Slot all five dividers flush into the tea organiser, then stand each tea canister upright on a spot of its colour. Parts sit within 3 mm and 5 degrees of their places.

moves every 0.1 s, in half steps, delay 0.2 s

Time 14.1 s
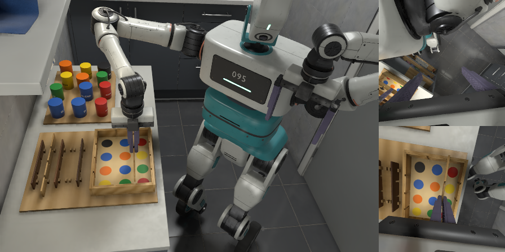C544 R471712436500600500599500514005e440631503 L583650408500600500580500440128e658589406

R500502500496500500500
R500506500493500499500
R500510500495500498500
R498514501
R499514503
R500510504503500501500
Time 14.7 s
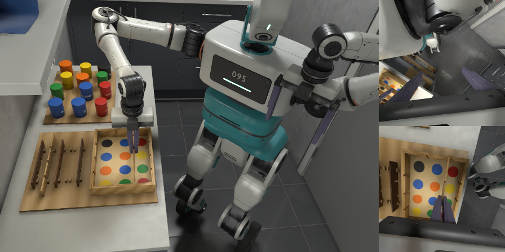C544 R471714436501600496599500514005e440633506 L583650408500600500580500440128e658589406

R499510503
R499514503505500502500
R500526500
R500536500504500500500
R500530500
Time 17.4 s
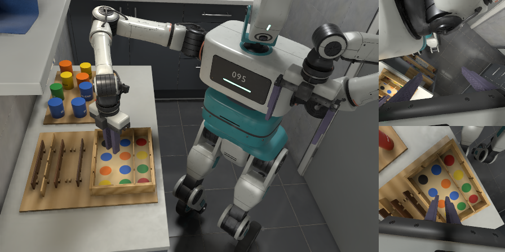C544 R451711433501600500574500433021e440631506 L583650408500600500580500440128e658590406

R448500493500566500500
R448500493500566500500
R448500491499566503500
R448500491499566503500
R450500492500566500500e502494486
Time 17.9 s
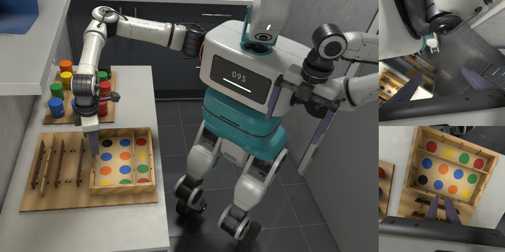C544 R436710431501600500518500402021e440632505 L583650408500600500580500440128e658590406

R450500492500566500500
R448498491499566503500
R448500493501566502500
R448500493500566500500
R448500491498566501500
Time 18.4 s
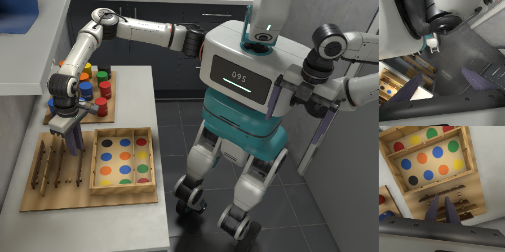C544 R421710429500600500455500411021e440632500 L583650408500600500580500440128e658590406

R448502491498566501500
R450502492500566500500
R450504492501564502500
R455508492501558502500
R464516494499546503500
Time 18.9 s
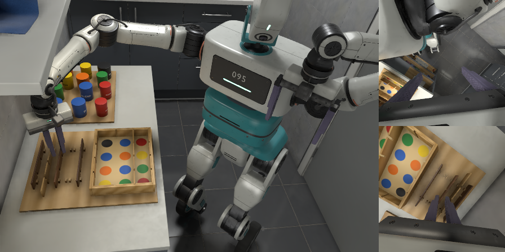C544 R407711426501600500410501456021e442634491 L583650408500600500580500440128e658590406

R474524496499532503500
R486522498500516500500
R495516498
R500508500
R500504500
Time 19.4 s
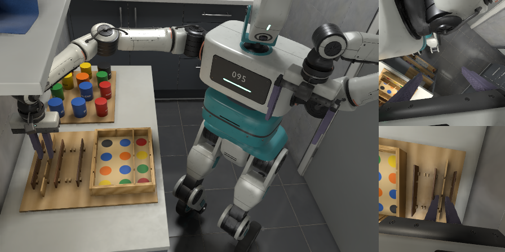C544 R400716425501600500401501487021e443638486 L583650408500600500580500440128e658590406

hold
hold
hold
R501520502
R501540502e502508499
R501544502e501512497
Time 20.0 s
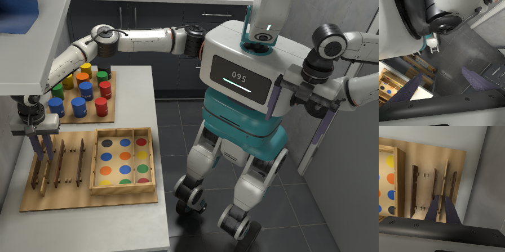C544 R400717425500600500401500486021e443639486 L583650408500600500580500440128e658590406

R502532499
R500518500
hold
R500500500
R500500500501500502480
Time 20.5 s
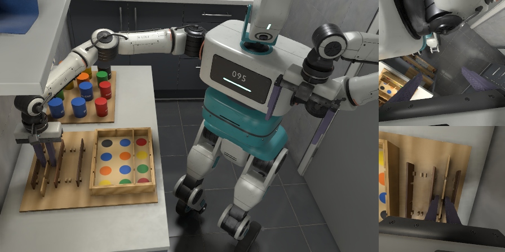C544 R400725425500600500401500486021e443642485 L583650408500600500580500440128e658589406

hold
hold
hold
hold
hold
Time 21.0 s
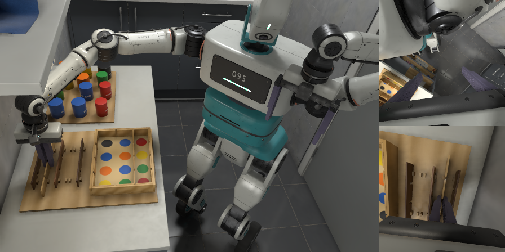C544 R400726425500600501401500486005e443642485 L583650408500600500580500440128e658589406

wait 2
R500486500
R500472500
R501452502
R508440503
R537446505
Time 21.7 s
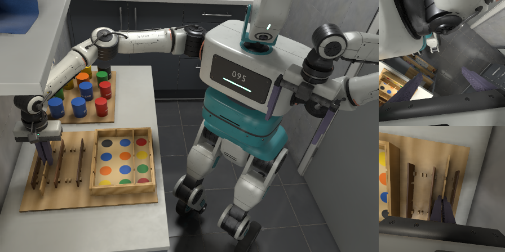C544 R400721425500600500401500486005e442639486 L583650408500600500580500440128e658589406

R570462510
R587470513
R593472515
R595478516
R597488515e501480537
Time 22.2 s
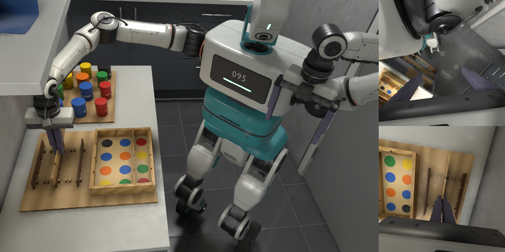C544 R416709428499600500401499486005e441630499 L583650408500600500580500440128e658589406

R599496514e503482525
R599500514
R592506513
R585512512
R563518509
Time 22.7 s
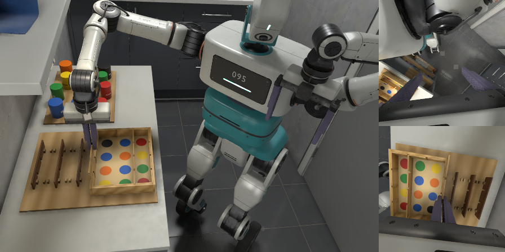C544 R443707432499600500401499486005e441626506 L583650408500600500580500440128e658590406

R540520506
R521520503
R507516501499500498500
R500510500
R497504499
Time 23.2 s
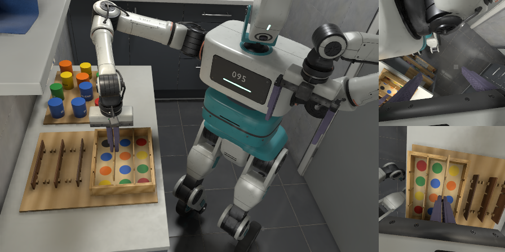C544 R455712434500600501401500486005e441627505 L583650408500600500580500440128e658590406

hold
hold
hold
R500502500504500500500
R500506500507500501500
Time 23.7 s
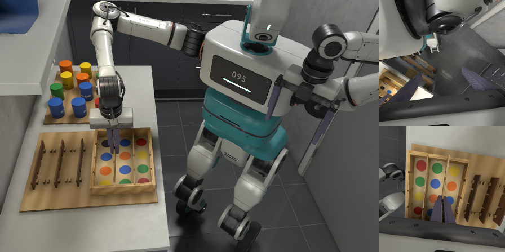C544 R455712434500600500401500486005e441628505 L583650408500600500580500440128e658590406

R499510498507500501500
R500514500
R499514498
R500510496496500502500
R501510497494500501500
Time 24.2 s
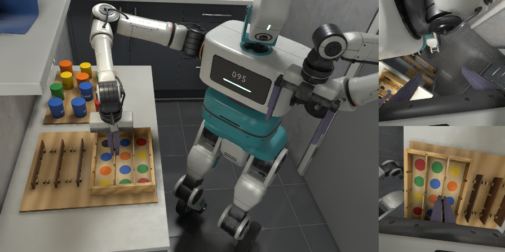C544 R455715433500600505401500486005e441628501 L583650408500600500580500440128e658590406

R499514498493500499500
R500526500
R500534500497500499500
R500530500e499504498
R500520500
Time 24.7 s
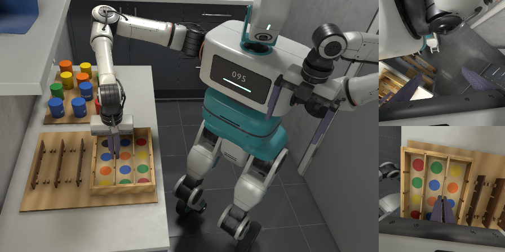C544 R455721433500600500401500486005e440631503 L583650408500600500580500440128e658590406

hold
hold
hold
R500502500500500500516
hold
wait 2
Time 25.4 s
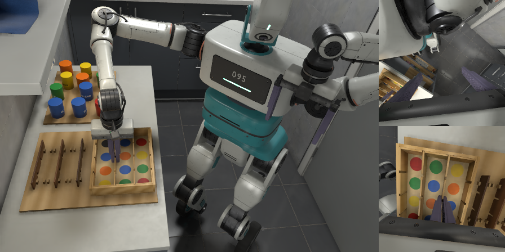C544 R455724433500600500401500486005e440631502 L583650408500600500580500440128e658590406

hold
hold
hold
hold
R498476501
R496454500
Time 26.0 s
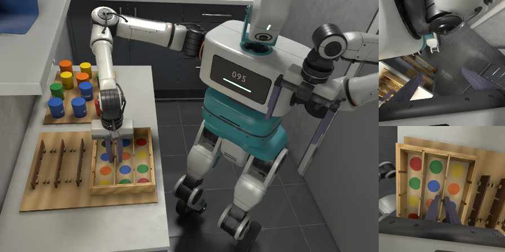C544 R455724433500600500401500486021e440631502 L583650408500600500580500440128e658590406

R483440497
R462440493
R432464487
R411492483
R408506482
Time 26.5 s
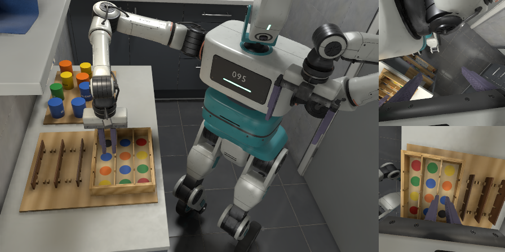C544 R446710432500600500401500486021e441628505 L583650408500600500580500440128e658590406

R416510484
R435516488
R456522491
R479520497
R495516498
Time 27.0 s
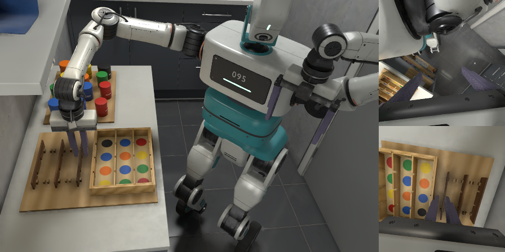C544 R426714428501600501401501486021e440631500 L583650408500600500580500440128e658590406

hold
R500504500
R500502500
hold
hold
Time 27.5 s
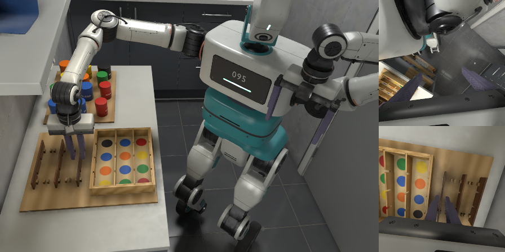C544 R425716428500600500401500486021e440632499 L583650408500600500580500440128e658590406

R502520499e501500497
R504540500
R503542501
R500536500
R500520500
hold
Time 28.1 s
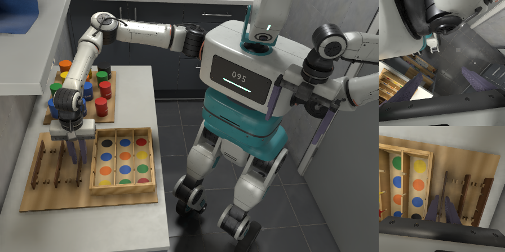C544 R426724428500600500401500486021e440635498 L583650408500600500580500440128e658590406

hold
R498498501500500500480
hold
R500500500
hold
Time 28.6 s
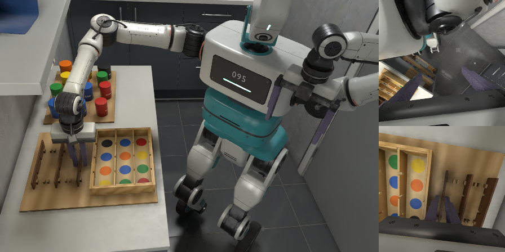C544 R426725428500600500401500486012e440635498 L583650408500600500580500440128e658590406

hold
hold
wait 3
R500488500
R500472500
R500452500
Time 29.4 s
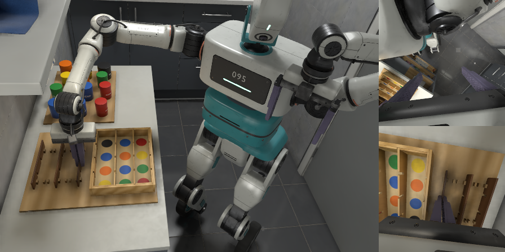C544 R426724428500600500401500486004e440635498 L583650408500600500580500440128e658590406

R504438498500496500500
R519434494500478500500
R537440490500458500500
R551462488500444500500
R557482485502436499500e504488489
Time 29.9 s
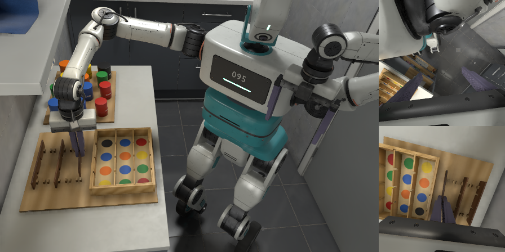C544 R430709427499600500405499469004e441629500 L583650408500600500580500440128e658590406

R557492485502434499500e504490485
R557498485499434498500e504492485
R557500485499434498500
R559500484500434500500
R559500484500434500500
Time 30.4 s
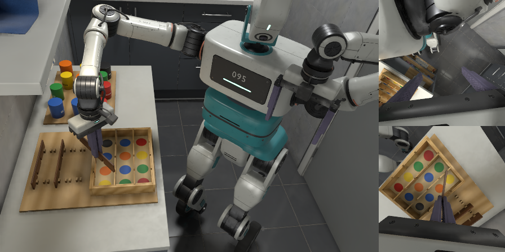C544 R446706423500600500442500419004e442627497 L583650408500600500580500440128e658590406

R557502485502434499500
R555506486501438497500
R551510488499442498500
R540516491500454500500
R528522494500470500500
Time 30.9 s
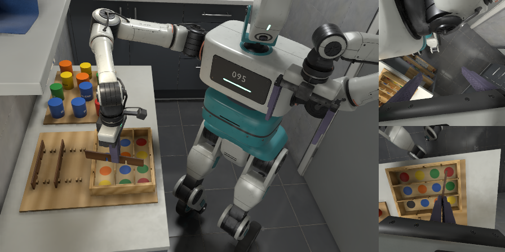C544 R461707418500600500499500400004e443628490 L583650408500600500580500440128e658590406

R514522496499484498500e502502490
R504516498e501498497
R500508500e500500500
Re500502500
R498502501
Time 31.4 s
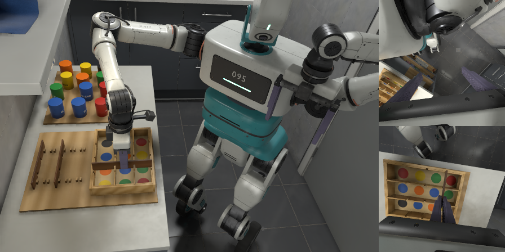C544 R465712417501600500514500401004e443629488 L583650408500600500580500440128e658590406

hold
R500500500
hold
R500500500501500502500
hold
R500502500499500503500
R499504498497500508500
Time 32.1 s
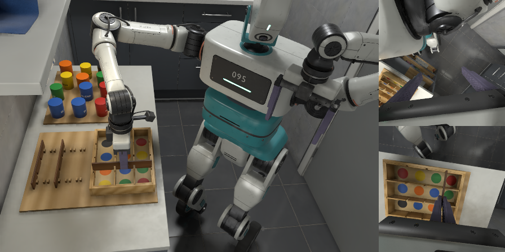C544 R465712418500600500514500401004e444629487 L583650408500600500580500440128e658590406

R499506498498500510500
R500512500499500507500
R500514500
R504512500501500497500
R504510500502500495500
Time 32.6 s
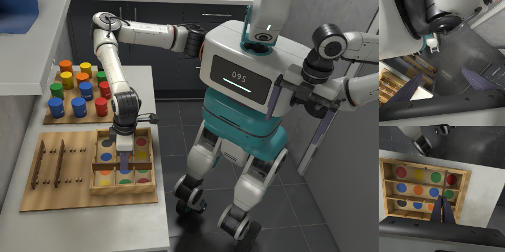C544 R465715417494600499514500401004e444629486 L583650408500600500580500440128e658590406

R502510499501500493500
R501520502501500493500
R498532501500500496500
R498534501
R500524500499500498500
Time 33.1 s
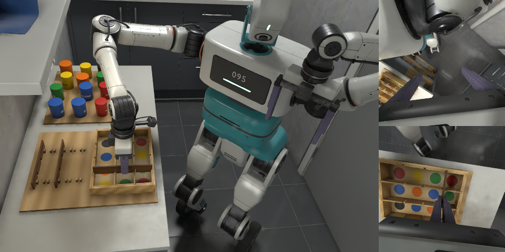C544 R465719418499600500514500401004e443632486 L583650408500600500580500440128e658590406

R500514500
hold
hold
R500502500500500500516
hold
hold
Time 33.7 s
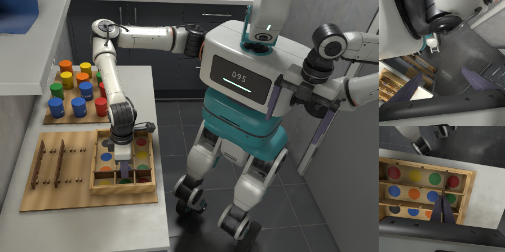C544 R465723417500600500514500401004e443634486 L583650408500600500580500440128e658590406

hold
hold
hold
hold
hold
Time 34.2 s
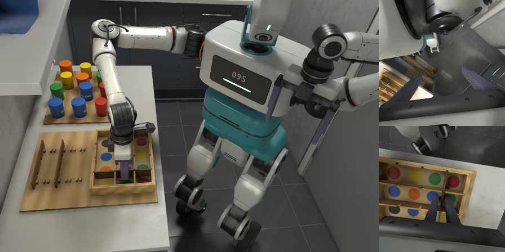C544 R465724417500600500514500401020e443634486 L583650408500600500580500440128e658590406

hold
hold
R500478500
R496454500500504500500
R482436504500514500500
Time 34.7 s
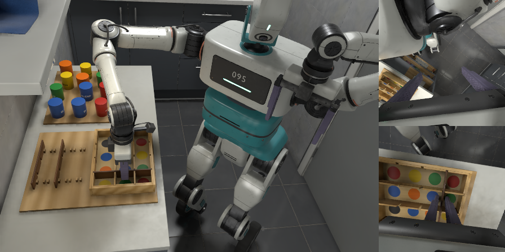C544 R465723418500600500514500401020e443633486 L583650408500600500580500440128e658590406

R466430507500528500500
R445446510502544499500
R429470513502556499503e496486526
R423488515500560500500
R423494515500560500500
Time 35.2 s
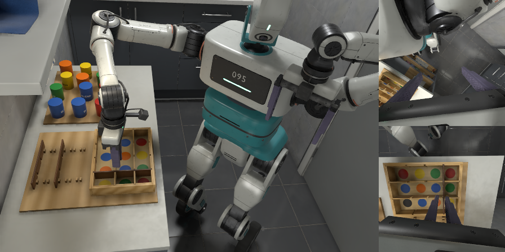C544 R456708419500600500487500401020e442628493 L583650408500600500580500440128e658590406

R423498515500560500500
R423500513501562502500
R423500513501562502500
R423500515501560502500
R423504515501560502500
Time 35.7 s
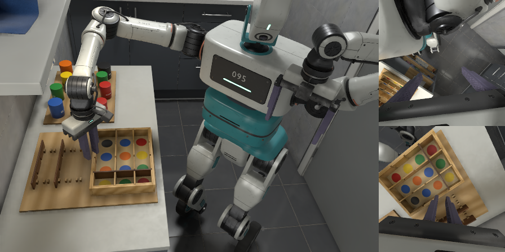C544 R434706423500600500434500425023e441629497 L583650408500600500580500440128e658589406

R425506514498560501500e499502498
R429514513498556501500
R434522510499550503500
R455534507501536502500
R476536505501520502500
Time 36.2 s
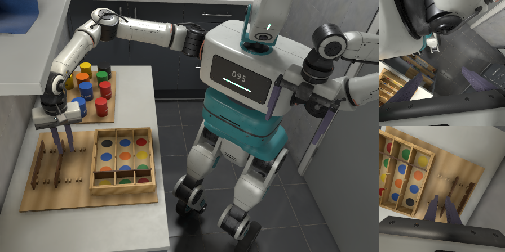C544 R413709427500600500404500473023e441631496 L583650408500600500580500440128e658589406

R490528502
R496518500
R500510500
hold
R500500500
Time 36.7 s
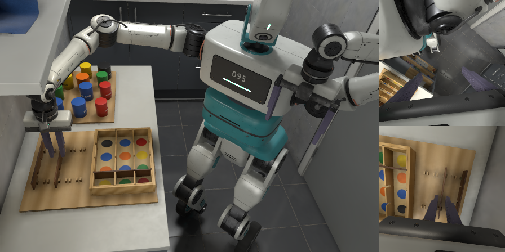C544 R408716428500600500401500486023e441635495 L583650408500600500580500440128e658589406

hold
hold
R502522499
R502542499
R500544500
R500532500
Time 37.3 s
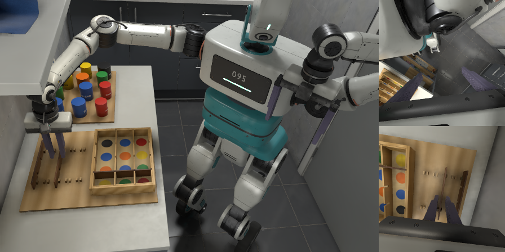C544 R409719428500600500401500486023e441637494 L583650408500600500580500440128e658589406

R503518501
hold
hold
R500500500499500498477
hold
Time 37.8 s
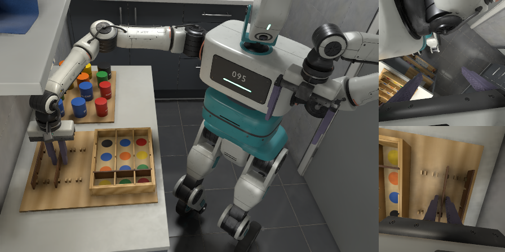C544 R409725428499600500401499486023e440639494 L583650408500600500580500440128e658589406

hold
hold
R500500500
hold
hold
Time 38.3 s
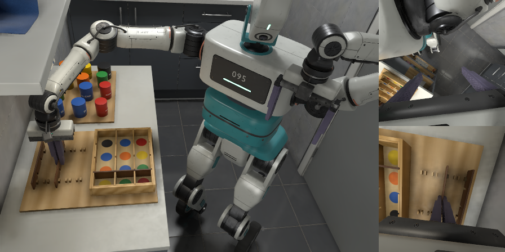C544 R409725428500600500401500486004e440639494 L583650408500600500580500440128e658589406

hold
R500486500
R500472500
R500452500
R504438500500504500500
R525436502500522500500e503460516
R551442505500542500500e503456525
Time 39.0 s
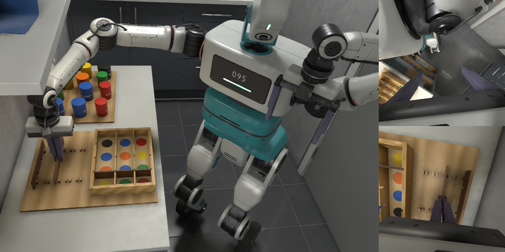C544 R409717428500600500401500486004e441635496 L583650408500600500580500440128e658589406

R570460508502556499500e502470532
R578480508502564499500e501480526
R580494507501568497500e501486522
R580498507499568498500e501488517
R580500507499568498500e503484512
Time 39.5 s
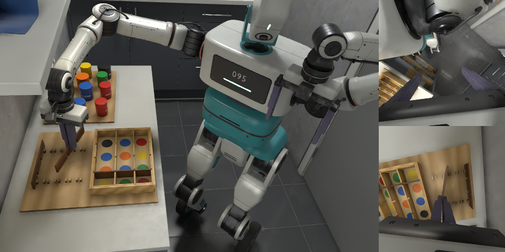C544 R425706430499600500405499533004e441627503 L583650408500600500580500440128e658589406

R580500507499568498500
R579500506502568499500
R578502506502566499500
R578506506499564498500
R571510507499560498500
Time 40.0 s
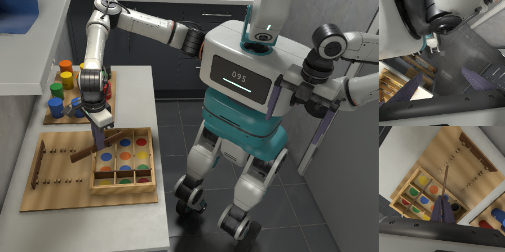C544 R448706432499600500444499583004e442622505 L583650408500600500580500440128e658590406

R555516506501548497500
R537522503501534497500
R519522502500516500500
R506516499500504500500
R502508499
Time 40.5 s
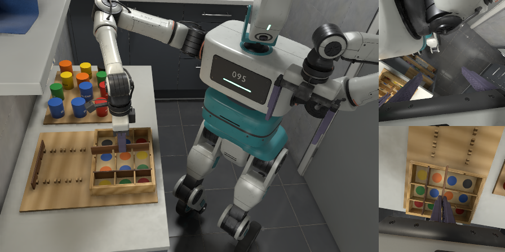C544 R463711433500600500485500599004e443622502 L583650408500600500580500440128e658590406

R498504501
R498502501
hold
hold
R500500500500500496500
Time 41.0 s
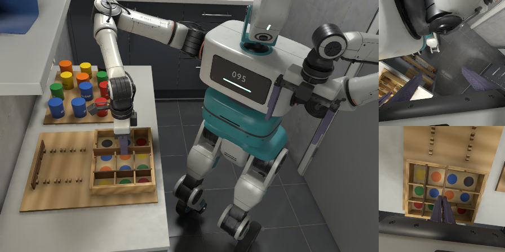C544 R463712433500600500486500599004e442622502 L583650408500600500580500440128e658590406

R500502500500500491500
R500510500500502491500e498506501
R500514500e500502496
R499512498
R497510499501500502500
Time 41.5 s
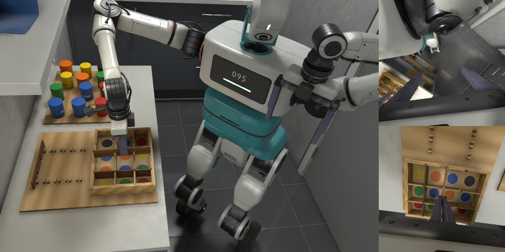C544 R463714433505600500487500599004e442623502 L583650408500600500580500440128e658589406

R498512501501500506500
R498516501499500507500
R498526501498500505500
R500534500500500504500
R500530500e495524494
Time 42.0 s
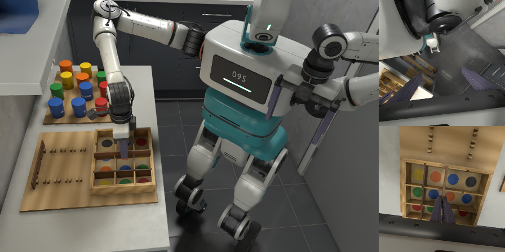C544 R463719433501600500486500599004e442624500 L583650408500600500580500440128e658589406

R500520500e494526501
R500510500
hold
hold
hold
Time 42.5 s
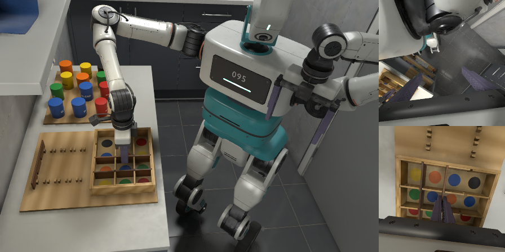C544 R463723433500600500486500599004e441628499 L583650408500600500580500440128e658590406

R500500500500500500516
hold
hold
hold
hold
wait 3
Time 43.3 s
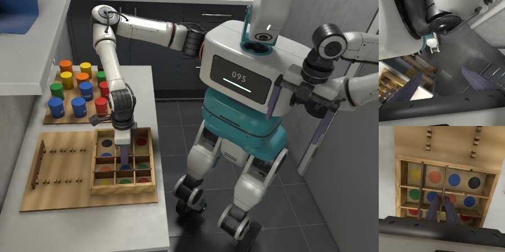C544 R463723433500600500486500599020e441628499 L583650408500600500580500440128e658590406

R500478500
R497454499500502500500
R481438498498512496500
R461438496500526491503
R435462492500542487500
R418488489500554485500
